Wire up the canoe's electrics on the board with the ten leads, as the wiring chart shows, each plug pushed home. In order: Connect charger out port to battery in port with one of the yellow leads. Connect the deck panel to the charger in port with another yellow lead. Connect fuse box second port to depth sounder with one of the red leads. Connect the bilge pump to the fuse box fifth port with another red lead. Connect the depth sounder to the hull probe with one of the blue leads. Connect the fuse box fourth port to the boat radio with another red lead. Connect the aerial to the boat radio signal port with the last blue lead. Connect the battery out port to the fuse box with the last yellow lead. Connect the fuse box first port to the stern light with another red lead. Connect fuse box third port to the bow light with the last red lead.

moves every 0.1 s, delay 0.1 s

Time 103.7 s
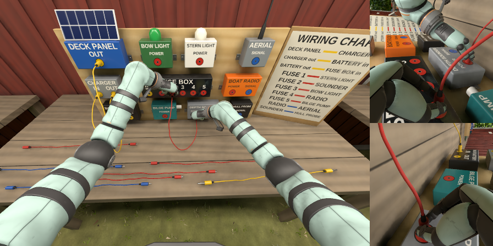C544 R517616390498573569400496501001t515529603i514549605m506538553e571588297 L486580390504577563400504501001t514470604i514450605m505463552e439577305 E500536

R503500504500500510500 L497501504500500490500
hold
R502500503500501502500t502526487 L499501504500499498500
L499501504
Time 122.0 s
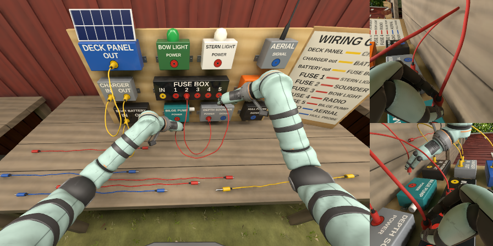C544 R542580370499576565400500498002t508530604i514550605m506538553e587588290 L492616369498576566400500497003t510472604i514451606m506462552e423598287 E500536

Ri501492498 Lt502490497
hold
hold
Lt499490497
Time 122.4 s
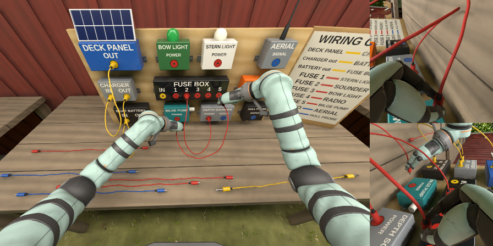C544 R542580370499576566400500498002t507530604i514550605m506538553e587588290 L492616368498576566400500497003t511472604i514451606m506462552e423598287 E500536

hold
hold
hold
hold
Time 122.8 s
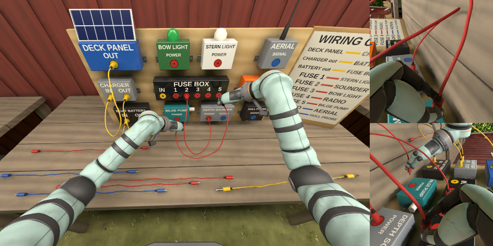C544 R542580370499576566400500498002t507530604i514550605m506538553e587588290 L492616368498576566400500497003t508472604i514451606m506462552e423598287 E500536

hold
R499499500501503500500 L499499501501498500500
R499499500501505500500 L499500502502496500500
R499500500501506500500 L500500502502494500500
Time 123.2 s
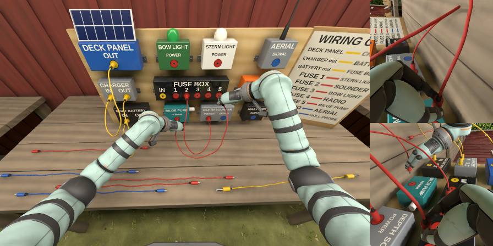C544 R542580370500575566400500501002t507530604i514550605m506538553e586589290 L491616369497575566400500495003t508472604i514451606m506462552e424598287 E500536

R499500501501506500500 L500500502501494500500
R499499500501504500500 L500499501501496500500
hold
hold
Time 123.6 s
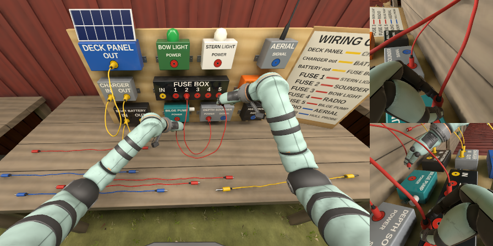C544 R542580370505574567400500508002t507530604i514550605m506538553e586590289 L491617370492574567401500488003t508472604i514451606m506462552e425599286 E500536

R500498503 L499498503
R499499508500501500500 L499499508500499500500
R498499513501503500500 L500498513500497500500
R499499516501503500500 L500498516499497500500
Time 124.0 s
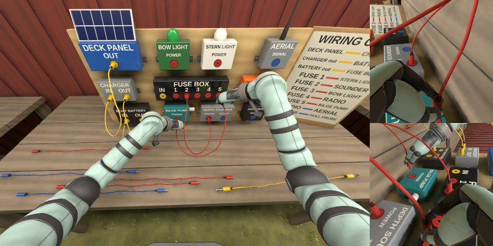C544 R542581373506574567400500509002t507530604i514550605m506538553e585589290 L491617373491574567401500487003t508472604i514451606m506462552e426598288 E500536

R499498514501502500500 L500498514499498500500
R499498510 L499498510
R499498507 L499497507501499500500
R499498505 L499498506
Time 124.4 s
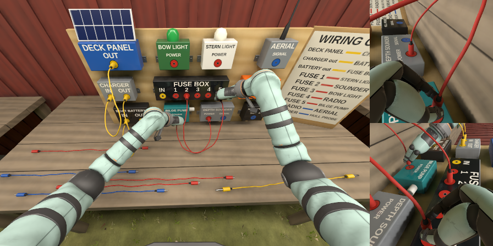C544 R541581379508574567401500512002t507530604i514550605m506538553e582587293 L491617379489575566401499484003t508472604i514451606m506462552e429595291 E500536

R500498504500501500500 L499498505
R500499504 L498498505
R500500504t501510497i501490497 L498499505t500489496i501512495
R500499504t500512496i501488496 L498500505t500487496i502514495
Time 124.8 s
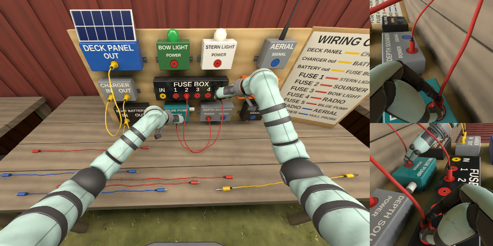C544 R541581382508574567401500512002t508530604i514550605m506538553e581586295 L491616382489574566401500484003t509472604i514451606m506462552e430594293 E500536

Rt500515495i502486495 Lt500484495i502515494
Rt500517494i502485494 L499500503t501481493i502516493
Rt500518493i502484493 Lt502479492i502517492
Rt500519492i501484493 Lt503478492i504517492
